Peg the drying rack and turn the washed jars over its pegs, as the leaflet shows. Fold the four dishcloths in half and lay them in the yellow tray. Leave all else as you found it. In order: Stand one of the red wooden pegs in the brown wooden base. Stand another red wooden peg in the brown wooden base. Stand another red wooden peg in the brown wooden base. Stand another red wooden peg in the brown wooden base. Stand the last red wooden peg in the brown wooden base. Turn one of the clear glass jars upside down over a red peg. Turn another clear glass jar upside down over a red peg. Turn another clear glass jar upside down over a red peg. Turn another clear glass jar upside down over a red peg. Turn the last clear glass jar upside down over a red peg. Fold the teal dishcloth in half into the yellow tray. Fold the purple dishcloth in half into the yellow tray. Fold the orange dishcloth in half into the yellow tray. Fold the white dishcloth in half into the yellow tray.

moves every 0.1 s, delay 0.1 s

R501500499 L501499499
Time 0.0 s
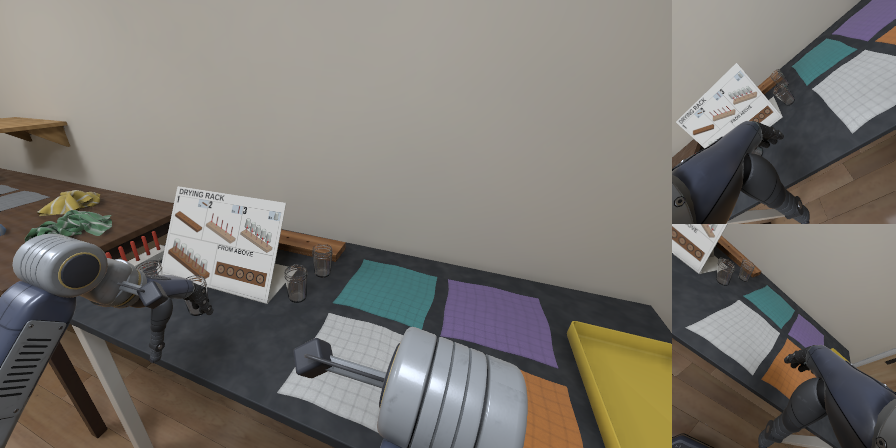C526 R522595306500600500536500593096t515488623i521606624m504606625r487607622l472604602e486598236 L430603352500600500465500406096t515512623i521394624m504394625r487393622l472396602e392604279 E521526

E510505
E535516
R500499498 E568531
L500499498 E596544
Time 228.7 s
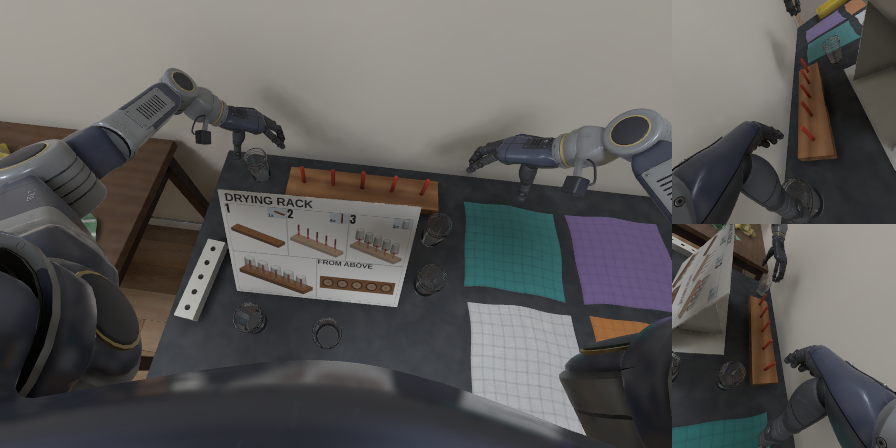C564 R584637341500600500423500564096t516488623i521606624m504606625r487607622l473601604e622582251 L448659380505600500405505468096t515512623i521394624m504394625r488393622l472396602e404585304 E506564

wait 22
R499499499t499502501i500499501m500499500r500499500l499501500 Lt500498501i500501500m500501500r500501500l500501500
R498496498500501502500t499509501i500491501m500495500r500495500l500497502 L499500499500499500500t500492501i500505501m500505500r500505500l500503502
R496493498499503505500t500507501i500491501r500495500 L499500499500498500500t500493501i500507501
R493490497498505508500t500506501m500495500r500495500 L499500500500498500500m500505500r500504500
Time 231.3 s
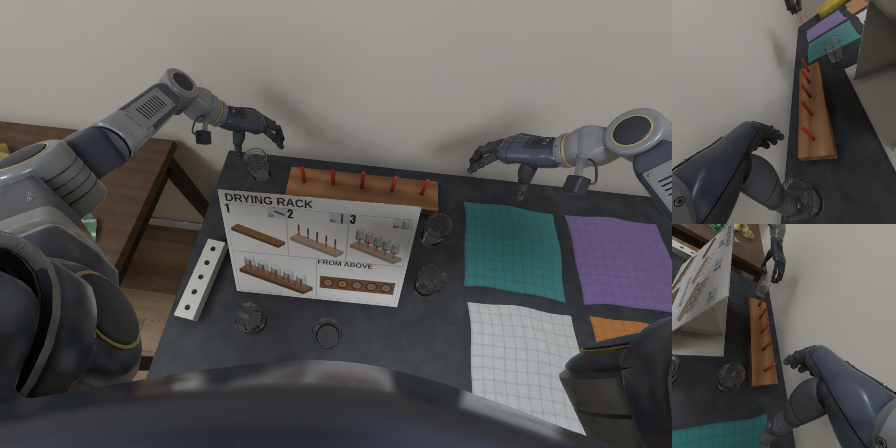C564 R584636341498600500424498565094t515492624i521599626m504603625r487603622l472599605e622582251 L448659380505600499406505467095t515507624i521398625m504397625r488397622l472398603e404585304 E506564

R492487496498506510500m500495500r500495500 L498501500500497500500t500496501m500501500r500503500l500503502
R491485496498507512500m500495500 L498501500500496501500t500500501m500503500
R490484495497508514500 L498501500500496501500m500502500
R489484495497508514500i500499500m500499500 L498501501500496500500t500501500
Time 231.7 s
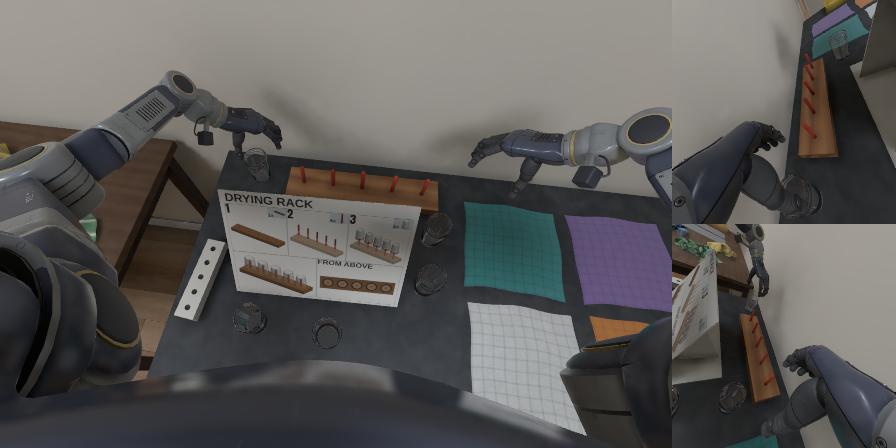C564 R580631340484599498431490571085t515497625i521597625m504598625r487598622l473598606e621584248 L447659381504600499407504463088t515504625i521402625m504400625r488400622l472401605e403585303 E506564

R489483495497508514500t500502500i500497500m500498500e499504493 L498502501500495500500
R489483495497509514500t500501499i501500500m500499500 L498502501501495501500
R490484495497509514500i500501500m499500500 L498502501501496501500
R489484495497508514500t500499500m500501500 L498501500500496500500
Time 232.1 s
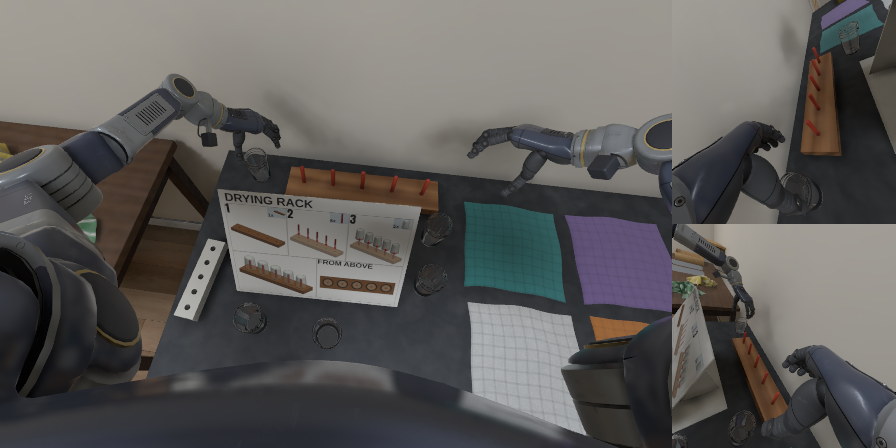C564 R574622338460592497446479582082t515498624i521595625m504596625r487597622l473598606e620586244 L446661382503600500410503456088t515505625i521402625m504401625r488400622l472401605e402585303 E506564

R489484495497508514500 L498501500500495500500
R489486496497508514500 L498502501500495500500
R489487496497508514500e495508490 L498502501500496501500
R489488496497508514500 L498502501500496501500
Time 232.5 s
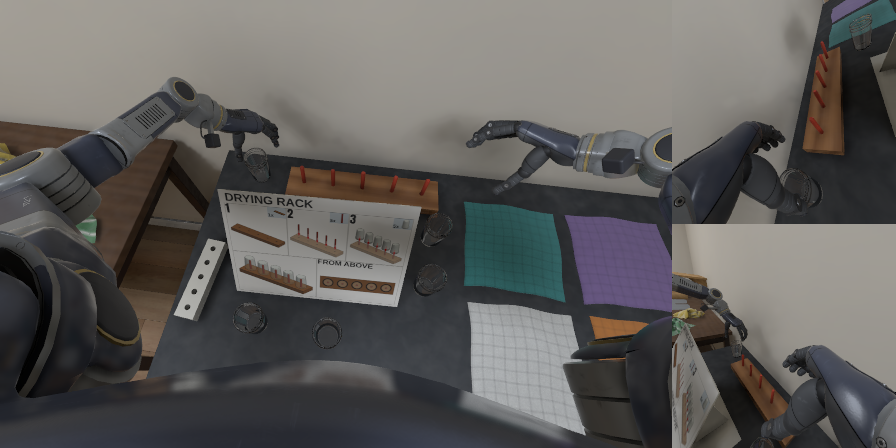C564 R568615337441581499462473589084t515497625i521596625m504596625r487597622l473598606e618591239 L445662383503600500414503450088t515505625i521402625m504401625r488400622l472401605e402586302 E506564

R490489495497508514500 L498501500500496500500
R489490495497508514500 L498501500500496500500
R489491496497508513500 L498502501500496501500
R488491496497508514500 L498502501500495501500
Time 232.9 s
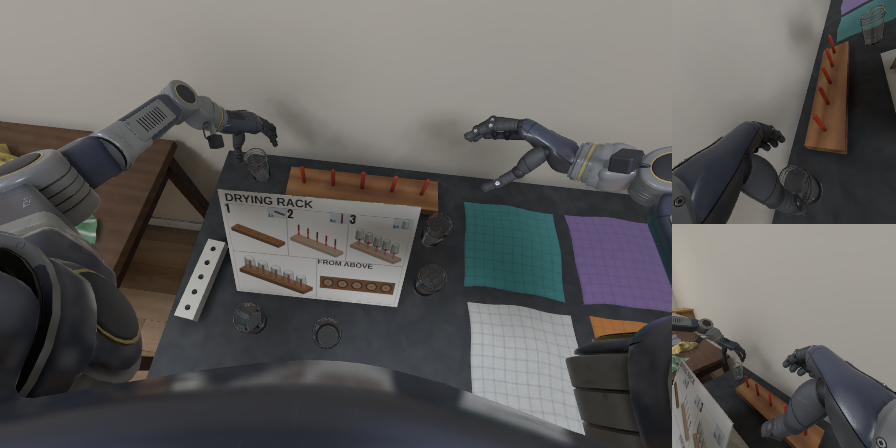C564 R564611335427568503477472593084t515497625i521596625m504596625r487597622l473598606e615596234 L445663383503600500416502445088t515505625i521402625m504401625r488400622l472401605e402586301 E506564

R487491497496507514500e492509491 L498501501500495500500
R484490497495505514500e495506496 L498501500500496500500
R482490496494503515500e495507498 L498502500500496501500
R482492497494502515500 L498502501501496501500
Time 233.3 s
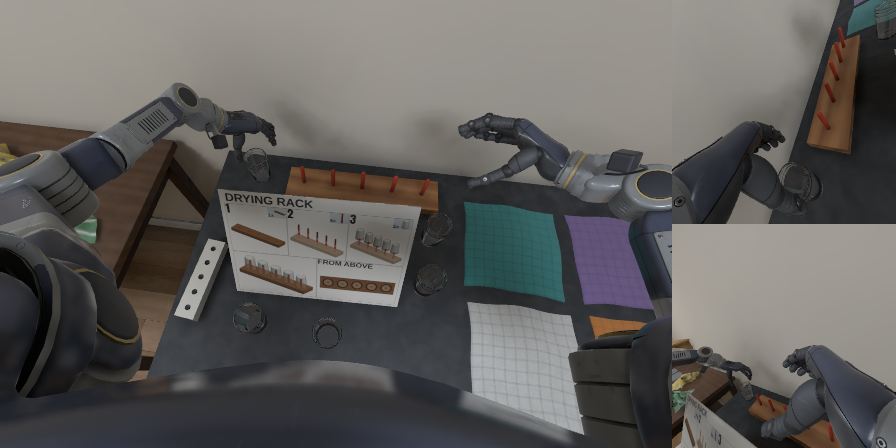C564 R556606335413549507494476597084t515497625i521596625m504596625r487597622l473598606e611600230 L444664384502600500421501439088t515505625i521402625m504401625r488400622l472401605e401586301 E506564

R482493498494502515500 L497501501501495500500
R482493497494503515500 L498502500500495500500
R482494497494503514500 L498502501500496501500e501496503
R482496498494502514500 L499501501500496501500
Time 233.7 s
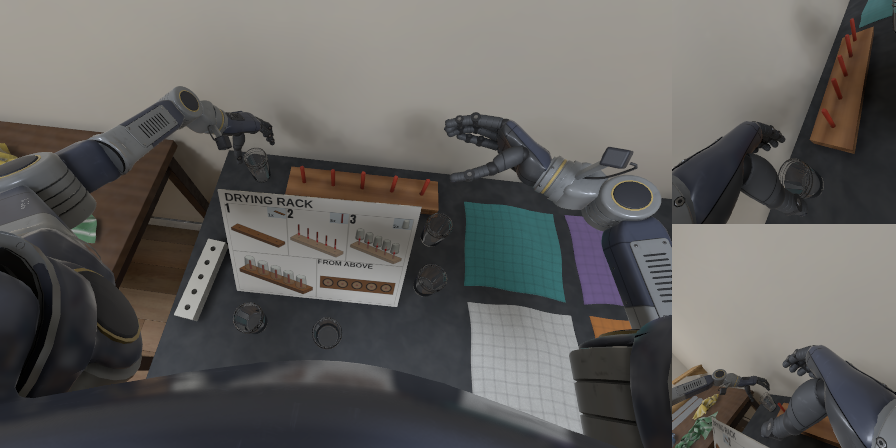C564 R548601334404528507502485599084t515497625i521596625m504596625r487597622l473598606e607605228 L443665385501600500425501433088t515505625i521402625m504401625r488400622l472401605e401586300 E506564

R482497498493502515500 L498501501500496500500
R483497498494502514500 L498501500500496500500
R485498498495502512500e491507498 L498501501500496501500
R489498498496502509500 L499500500500497501500
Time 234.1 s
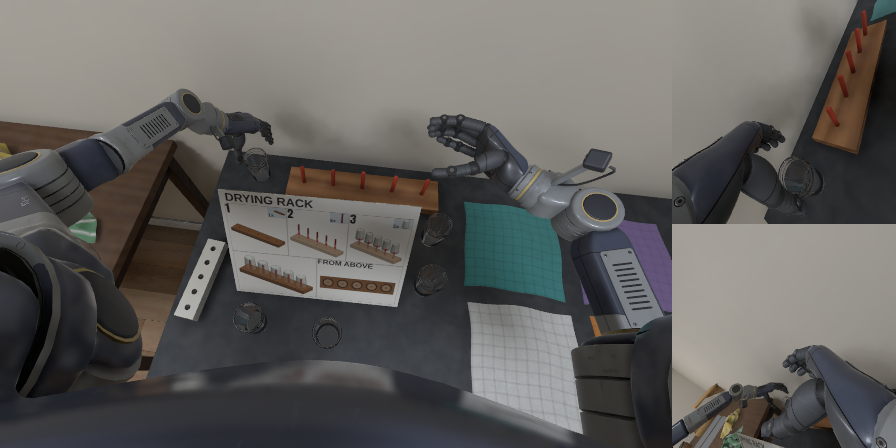C564 R541600334401510508507495600084t515497625i521596625m504596625r487597622l473598606e602610227 L442666386501600500429500429088t515505625i521402625m504402625r488400622l472401605e400585301 E506564

R492499498497501506500 L499500500
L499500499500499500500
R499499499500500501500
hold
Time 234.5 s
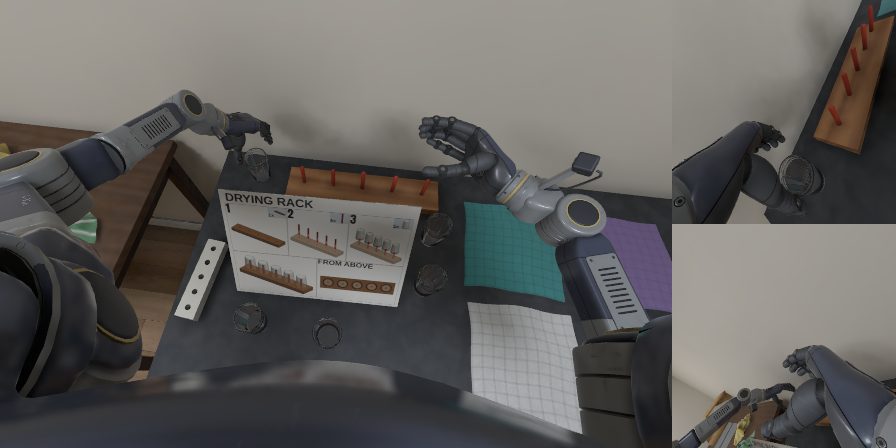C564 R537599333400500509509500600084t515497625i521596625m504596625r487597622l473598606e600611226 L442666386500600500431500427088t515505625i521402625m504402625r488400622l472401605e401585301 E506564

hold
L500502499
L500506499
L500509499
L500512499
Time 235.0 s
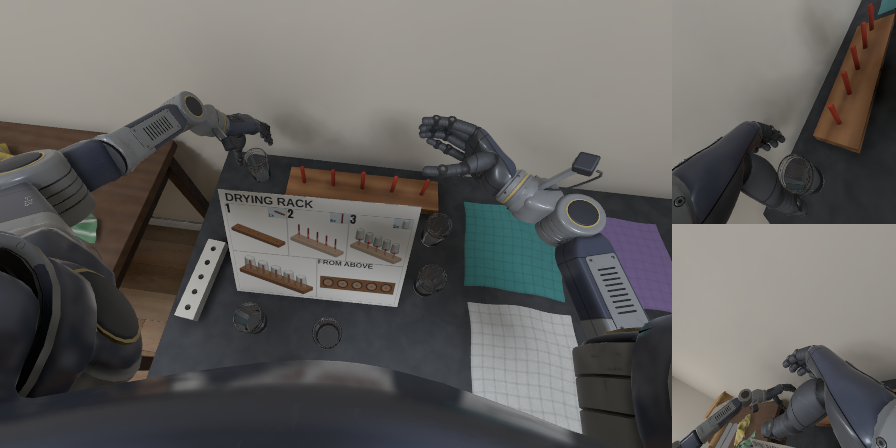C564 R537599333400500509509500600084t515497625i521596625m504596625r487597622l473598606e600612227 L441667386500600500432500427088t515505625i521402625m504402625r488400622l472401605e401586301 E506564

L500515499501500500500
L500517499
L500516499
L500513499
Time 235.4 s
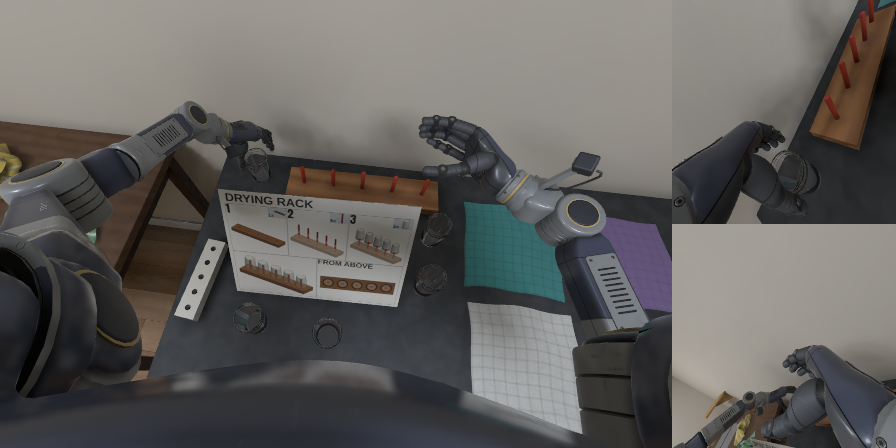C564 R537599333400500509509500600084t515497625i521596625m504596625r487597622l473598606e600612227 L441674387500600500432500427088t515505625i521402625m504402625r488400622l472401605e405591301 E506564

L499510499
L500507498
L500503499
hold
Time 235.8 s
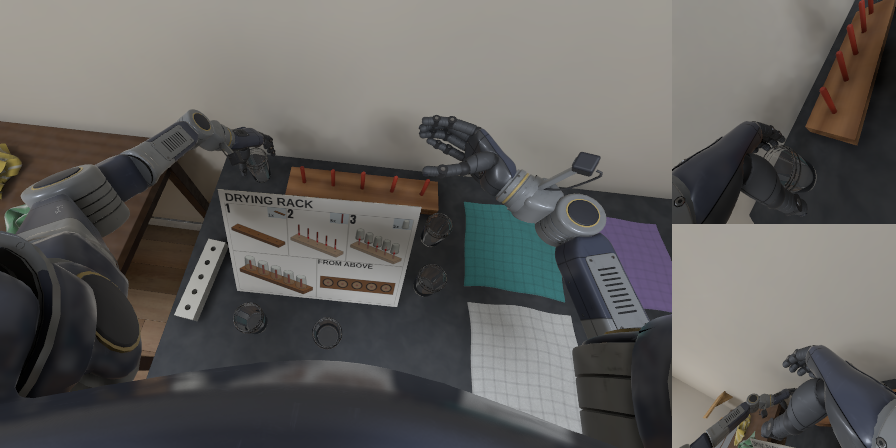C564 R537599333400500509509500600084t515497625i521596625m504596625r487597622l473598606e600612226 L441680386500600500431500427088t515505625i521402625m504402625r488400622l472401605e408594301 E506564

hold
hold
Lt500497500i500505500m500505500r500504500l500502501
hold
Lt500497500i500505500m500505500r500504500l500502501
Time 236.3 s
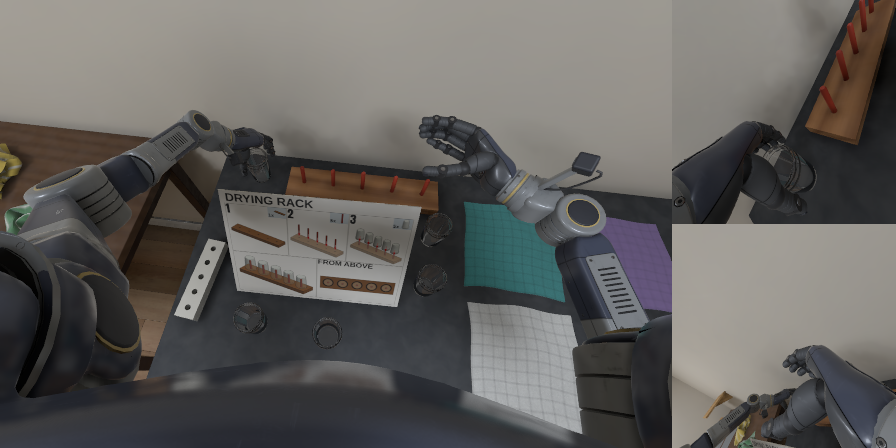C564 R537599333400500509509500600084t515497625i521596625m504596625r487597622l473598606e600612226 L441680387500600500431500427083t515503625i521405625m504404625r488403622l472402606e408594302 E506564

Lt500497499i500505500m500505500r500504500l500503501
Li500505500m500505500r500504500l501503501
Lt500497500i500505500m500505500r500504500
Lt500494500i500505500m500505500r500504500l500506502
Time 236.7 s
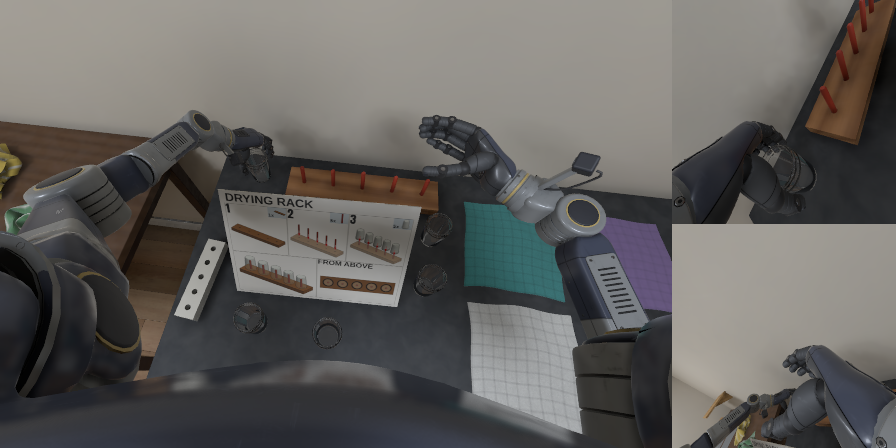C564 R537599333400500509509500600084t515497625i521596625m504596625r487597622l473598606e600612226 L441680387500600500431500427073t515499624i521411625m504411625r488408622l472406607e408594302 E506564

Li500505500m500505500r500504500l500511502
Lt500495500i500505500m500505500r500504500
Lt500495500i500505500m500505500r500504500l500506500
Lt500495500i500505500m499500500r500505500l500505500
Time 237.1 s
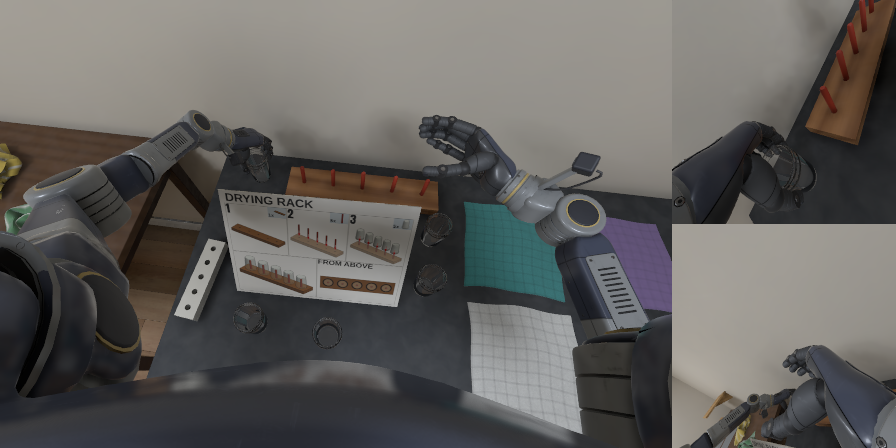C564 R537599333400500509509500600084t515497625i521596625m504596625r487597622l473598606e600612226 L441680387500600500431500427061t515493624i521418625m504416625r488413622l473417609e408594302 E506564

Lt500495500i500505500m500499500r500504500l500505500
Lt500499500i500501500m500501500r500507500
Lt500492500i500504500m500504500r500507500
Lt501484499i500508499m500506499
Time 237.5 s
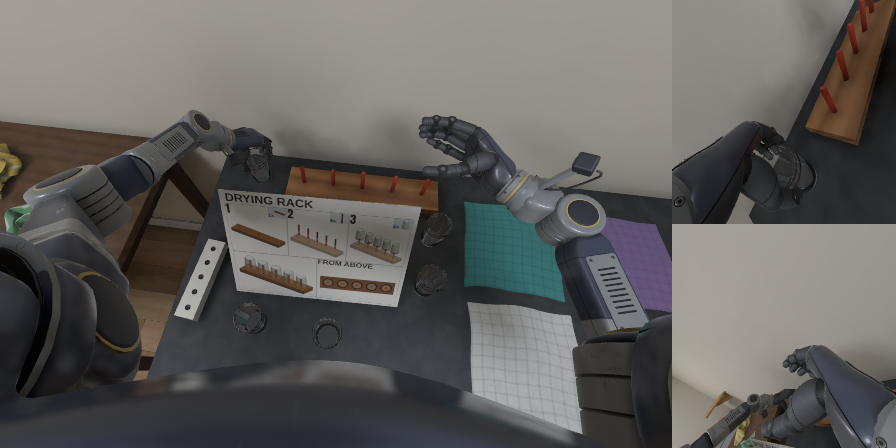C564 R537599333400500509509500600084t515497625i521596625m504596625r487597622l473598606e600612226 L441680387500600500431500427057t515490624i521420626m504417625r488420622l472422609e408594302 E506564

Lt501479498i500511499m500506499
Lr500503499
Lt501479497i499513498m500508499l500502500
hold
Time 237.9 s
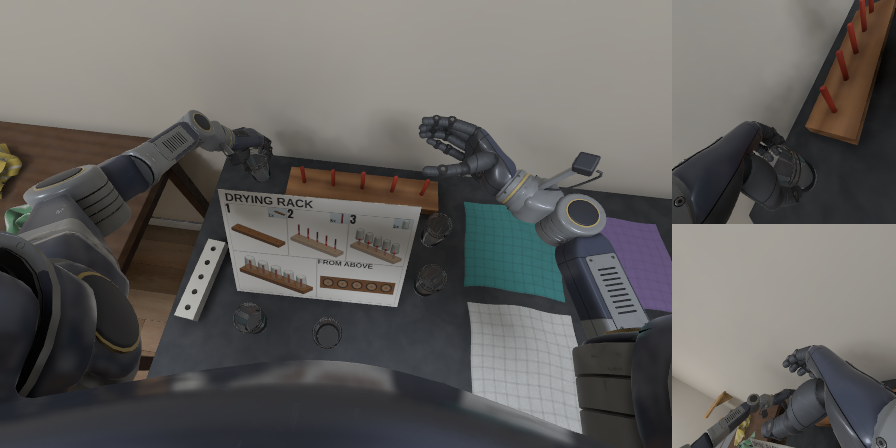C564 R537599333400500509509500600084t515497625i521596625m504596625r487597622l473598606e600612226 L441680387500600500431500427054t515488625i522420626m504418625r488422622l472422609e408594302 E506564

hold
hold
L500490499
L500480499e488487501
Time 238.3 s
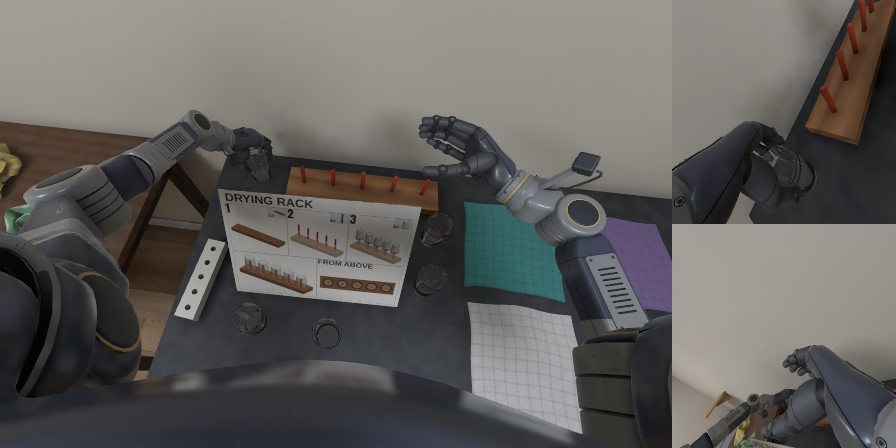C564 R537599333400500509509500600084t515497625i521596625m504596625r487597622l473598606e600612226 L441680387500600500431500427054t516488625i521421625m503418625r488423621l472424609e408594302 E506564

L500469498e482479500
L500461496e480475498
L500454496e480472498
L501451494e480469497
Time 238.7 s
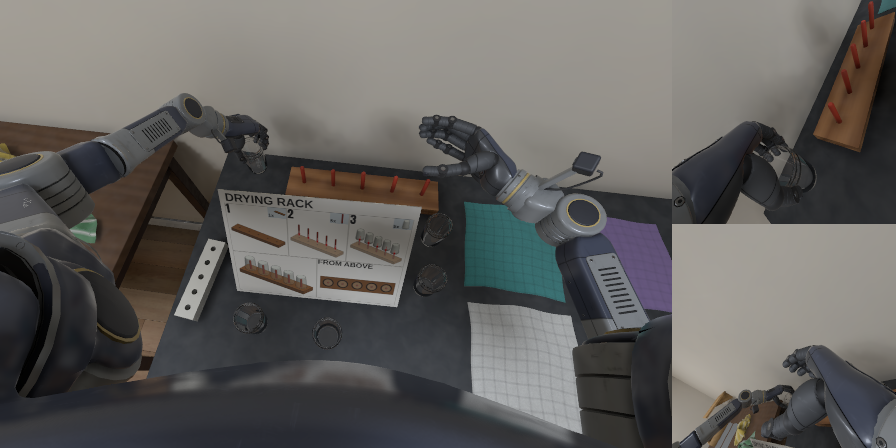C564 R537599333400500509509500600084t515497625i521596625m504596625r487597622l473598606e600612226 L441665386500600501432500427054t516488625i521421625m503418625r488423621l472424609e401586301 E506564

L504450492e482467497
L507451491500500499500e486468498
L509459491498498495500t499479497m501507499
L509469491496497491500
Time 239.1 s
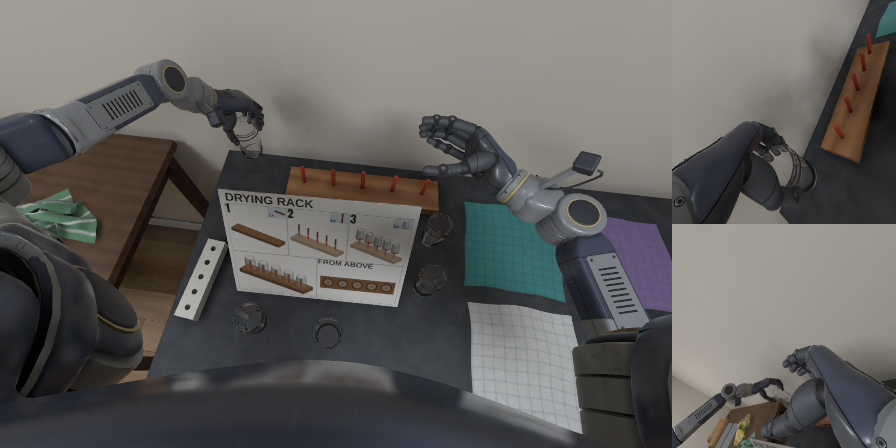C564 R537599333400500509509500600084t515497625i521596625m504596625r487597622l473598606e600611226 L443646384500600501432501427054t516488625i521421625m503418625r488423621l472424609e392571299 E506564

L508476492496496487500
L508479492495495485500
L508481491495494485500
L510481490495494485500e495506491
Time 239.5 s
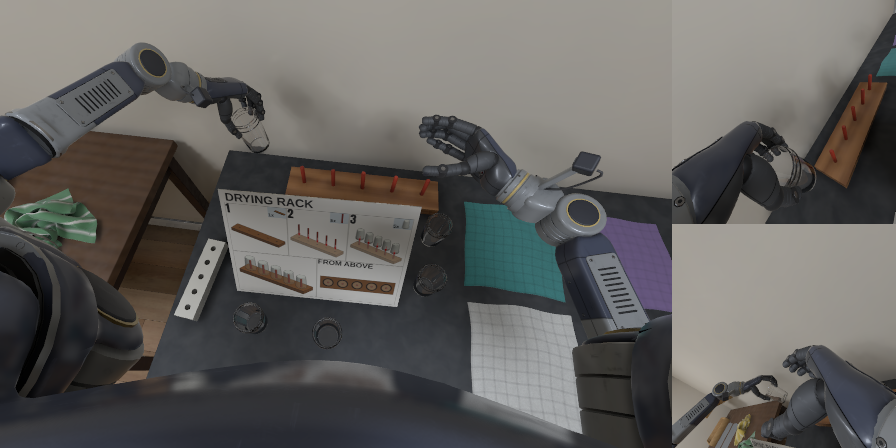C564 R537599333400500509509500600084t515497625i521596625m504596625r487597622l473598606e600611227 L448634380521598494438509422054t515488625i521421625m504418625r488423621l472424609e389571294 E506564

L512480489495494484500e495505491
L513479489495494484500
L514480489495495485500
L514481488495495485500
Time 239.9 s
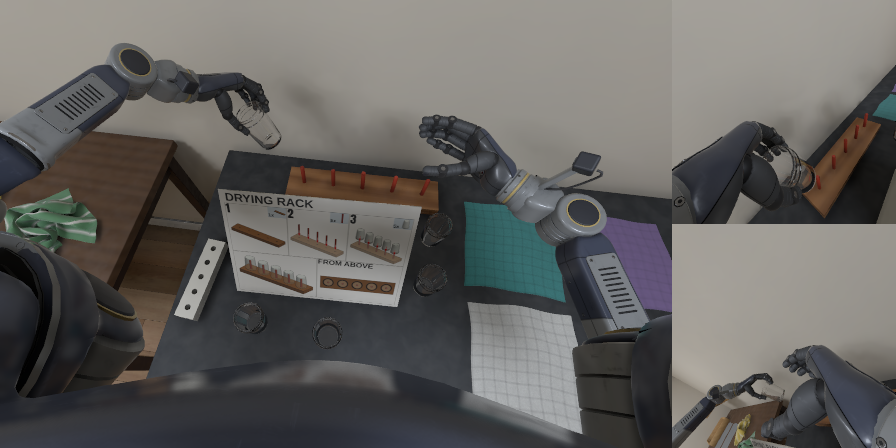C564 R537599333400500509509500600084t515497625i521596625m504596625r487597622l473598606e600611227 L454625375544589490449516416054t515489625i521421625m504418625r488423621l472424609e386573289 E506564

L513480488495494485500
L513480488494494485500
L513481488495495485500e498510489
L514482488495495484500e498510488
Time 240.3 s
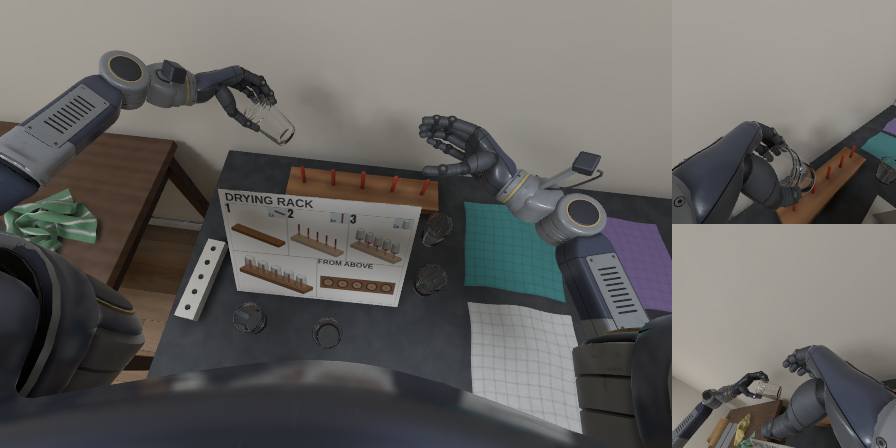C564 R537599334400500509509500600084t515497625i521596625m504596625r487597622l473598606e600611227 L461616370564576488461519410054t514489625i521421625m504418625r487423621l472424609e384578284 E506564

L514484488495494484500
L514486487495494485500
L514488487495495485500
L514489486495495485500
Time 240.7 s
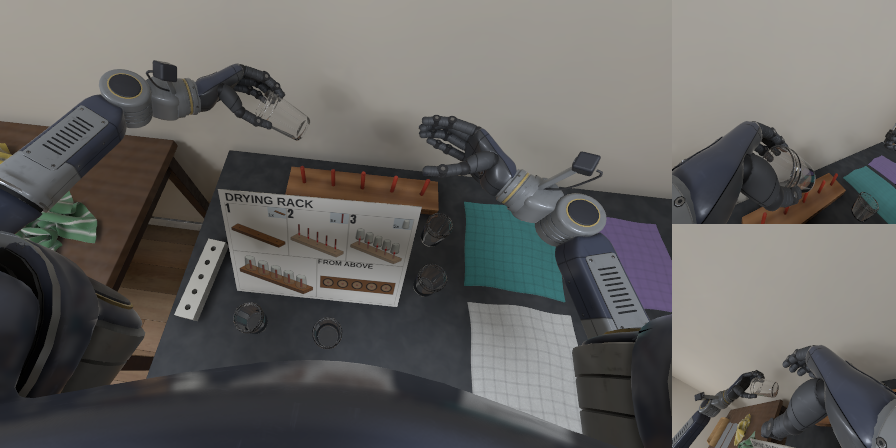C564 R537599334400500509509500600084t515497625i521596625m504596625r487597622l473598606e600612227 L467609365581558490474520406054t514489625i521421625m504418625r487423621l472424609e384583278 E506564

L517487483494495485500
L523485480493496485500t502479497e502512488
L528486475493497485500e502510489
L532488470492498485500
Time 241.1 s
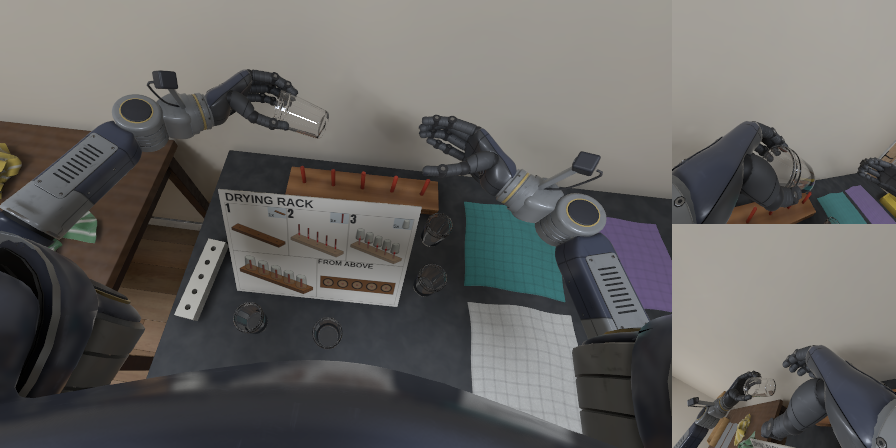C564 R537599334400500509509500600084t515497625i521596625m504596625r487597622l473598606e600611227 L477602358593537491485516403054t514489625i521421625m504418625r487423621l472424609e385590271 E506564

L534490468491499485500
L533493469492499486500
L531496471492499487500
L527497474493499488500
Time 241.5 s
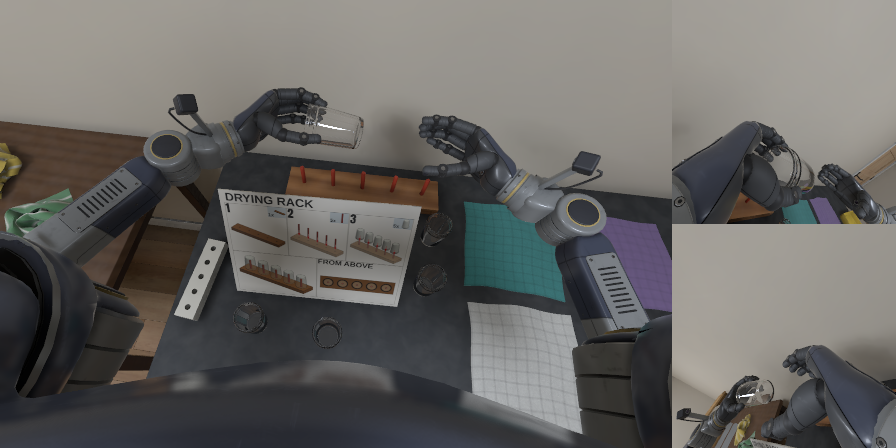C564 R537599334400500509509500600084t515497625i521596625m504596625r487597622l473598606e600611227 L491598345599514491490506401054t515489625i521421625m504418625r488423621l472424609e387596266 E506564

L521498479495500491500
L514499485496500494500
L507499492498500497500
L502499497
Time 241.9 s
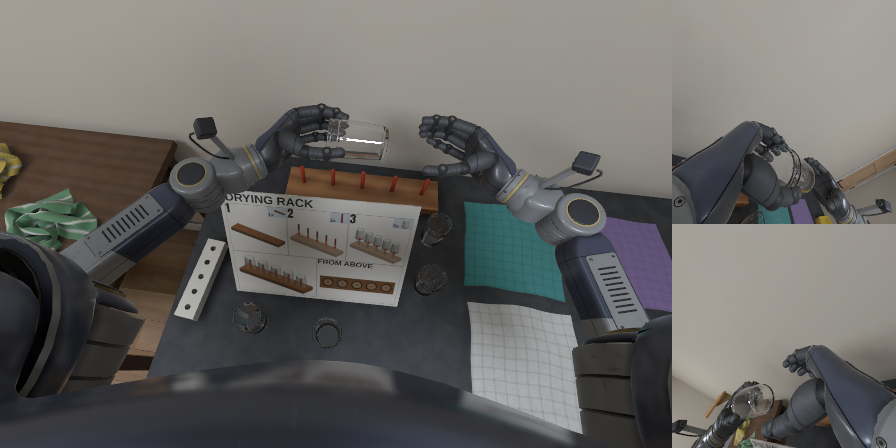C564 R537599334400500509509500600084t515497625i521596625m504596625r487597622l473598606e600611227 L500597337600501491491500400054t515489625i521421625m504418625r488423621l472424609e391603262 E506564

hold
hold
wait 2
R496499499t500501500i500498500m500499500r500497500l500497501
R491498499t500504500i500497500m500498500
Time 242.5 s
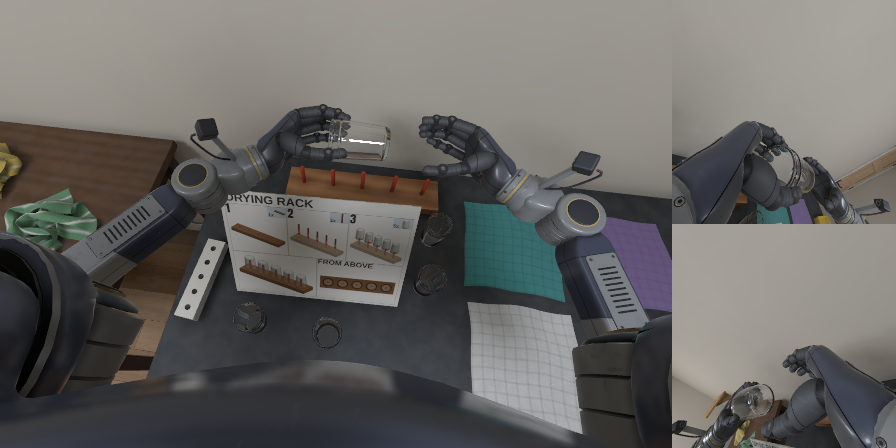C564 R537599334400500509509500600084t515497625i521596625m504596625r487597622l473598606e600612227 L500597337600501491491500400054t515489625i521421625m504418625r488423621l472424609e391604262 E506564

R486498499t500501500i500499500m500499500
R483498500t500503500i500497500m500498500r500499500
R480497500t500500499i500499500
R478497500t500503500i500497500
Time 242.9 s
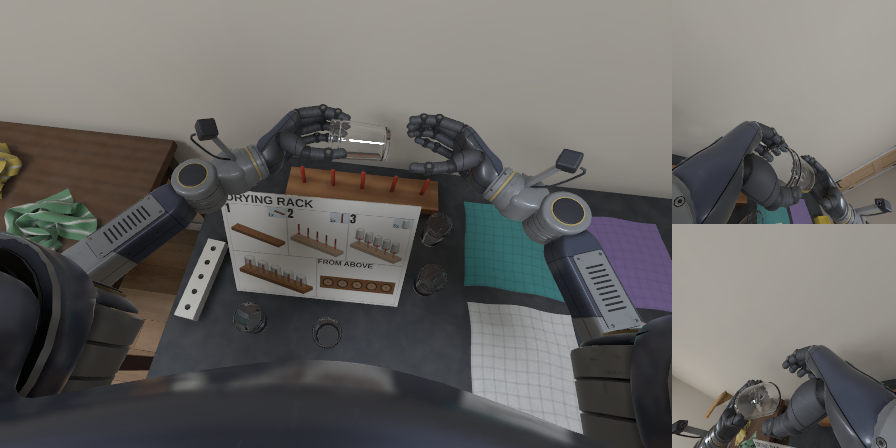C564 R532598334400500509509500600080t515500625i521594625m504595625r488594622l473595607e600612229 L500597337600501491491500400054t515489625i521421625m504418625r488423621l472424609e391604262 E506564

R477498501t500499500i500501500
R477498501e504498513 L500499498
R479499500t500499500e505497512 L500499498500500499500e500499500
R482499500 Le499500501
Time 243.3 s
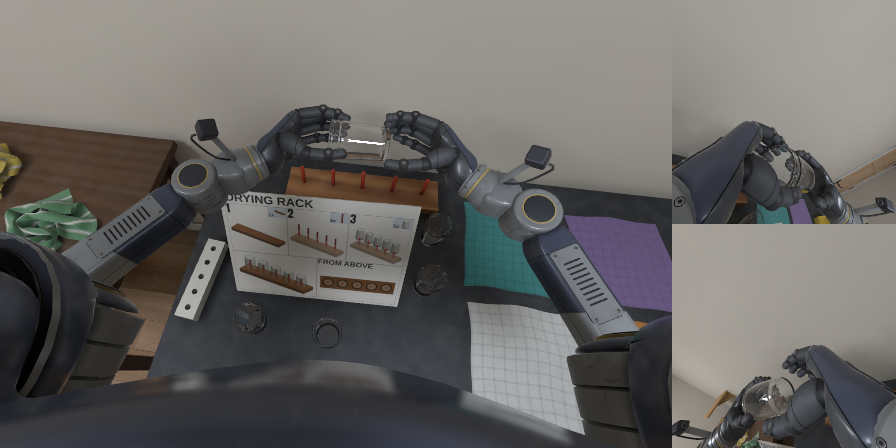C564 R521598335400500509509500600079t515500625i521593625m504594625r488594622l473595607e601612233 L500597337600501491491500400054t515489625i521421625m504418625r488423621l472424609e392604262 E506564

R486499500
R490499500
R495499499
hold
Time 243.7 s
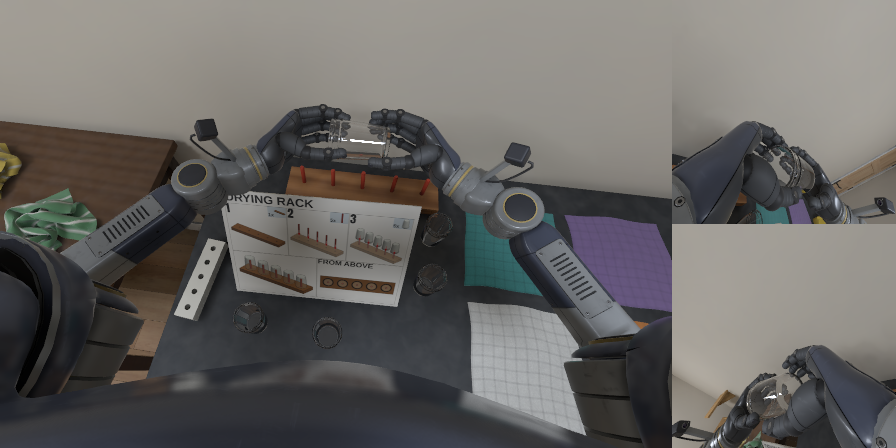C564 R515597335400500509509500600078t515500625i521593625m504594625r488594622l473595607e602611238 L500597337600500491491500400054t515489625i521421625m504418625r488423621l472424609e391603262 E506564

hold
hold
Rt500503500i500495500m500496500r500496500l500489502
Rt500504500i500494500m500495500r500495500l500488502
Rt500504500i500494500m500495500r500495500l500490502 Lt502479497r500501501
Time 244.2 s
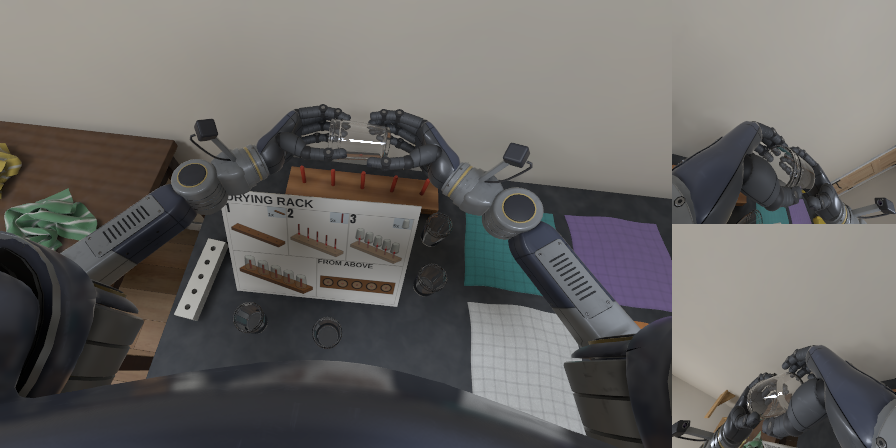C564 R515597335400500509509500600074t515502625i521591625m504591625r488592622l473588608e602611238 L500597337600500491491500400054t515489625i521421625m504418625r488423621l472424609e391603262 E506564

Rt500504500i500494500m500495500r500495500l500493501
Rt500504500i500494500m500495500r500495500l500494500
Rt500504500i500494500m500495500r500495500 Lr501503500
Rt500504500i500495500m500495500r500495500l500496500
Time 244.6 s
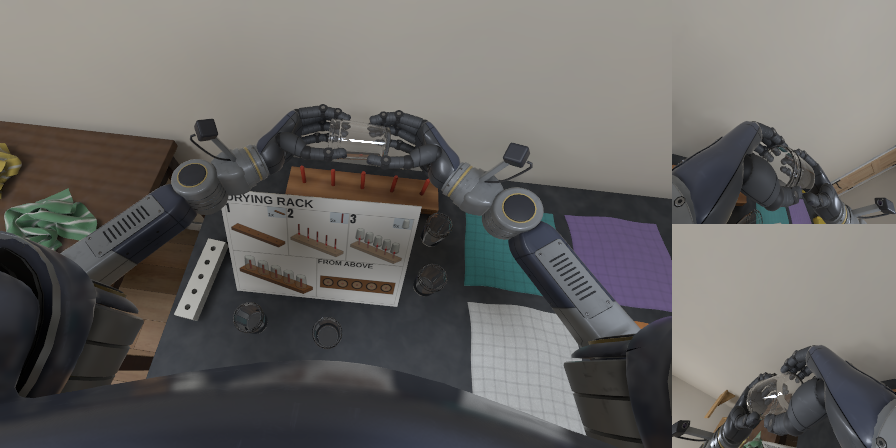C564 R515597335400500509509500600062t515507625i521583625m504585625r488585621l473578609e602611238 L500597337600500491491500400054t515488625i521421625m504418625r487422622l472424609e391603262 E506564

Rt500504500i500495500m500495500r500495500l500495500
Rt500504500i500495500m500495500r500495500l500495500
Rt500504500i500495500m500495500r500495500l500495500
Rt499500500i500501500m500501500r500495500l500495500
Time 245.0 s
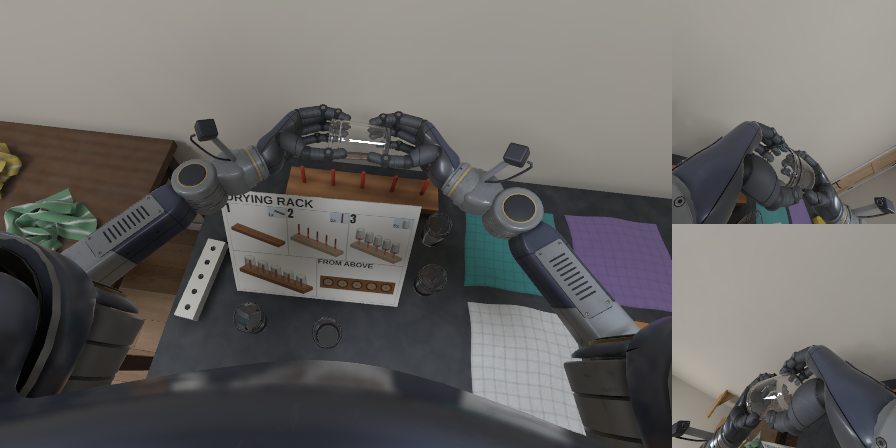C564 R515597335400500509509500600053t515511625i521578625m504580625r488579622l472572609e602611238 L500597337600500490490500400054t515489625i521421625m504418625r488423622l472424609e391603262 E506564

Rt500508500i500497500m500499500r500495500l500504500
Rt501516498i500493499m500497499r500497500
Rt502521497i500489499m500494499
Rt501519497i500489498m500493498r500497499
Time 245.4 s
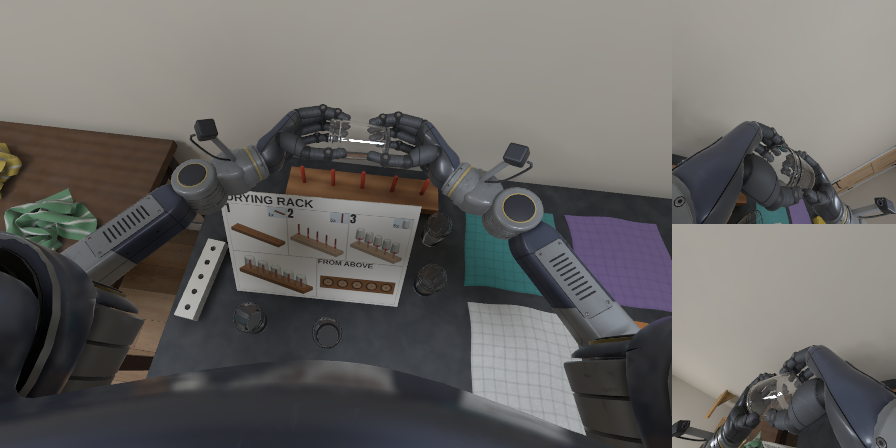C564 R515597335400500509509500600050t515514625i521578625m504580625r488575622l472575609e602611238 L500597337600500491491500400054t516489625i521421625m504418625r488423622l472424609e391603262 E506564

Rt501520497i500486498m500491499l500498500
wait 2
Rr500498500
Lt500484498i499509499m500505499
Lt500495500i500503500m500502500r500501500
Lt500501500i500499500m500499500r500499500l500499500
Lt500502500i500498500m500498500r500497500l500497500
Lt500503500i500497500m500496500r500496500l500496500
Lt500503500i500496500m500496500r500495500l500495500
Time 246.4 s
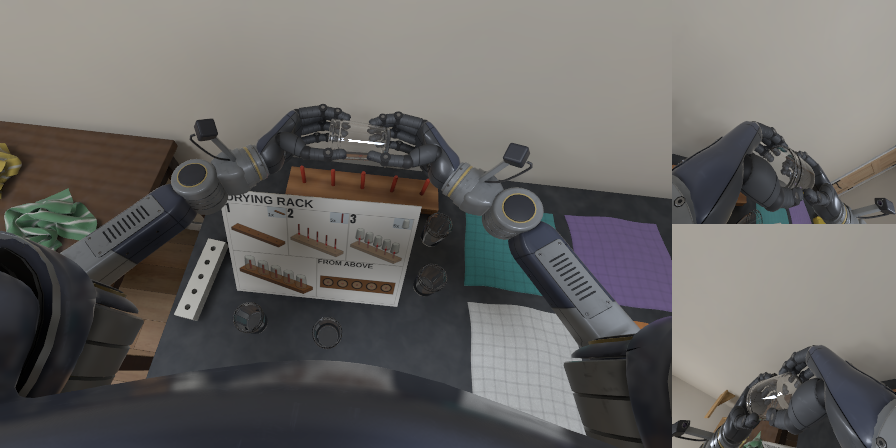C564 R515597335400500509509500600049t516514625i522576625m504579626r487574621l472573609e602611238 L500597337600500491491500400058t516491625i521420625m504417625r488422622l472423609e391603262 E506564

Lt500510500i500487500m500489500r500484499l500483498
Lt500512500i500484500m500487500r500482499l500482496
hold
Ll500496498
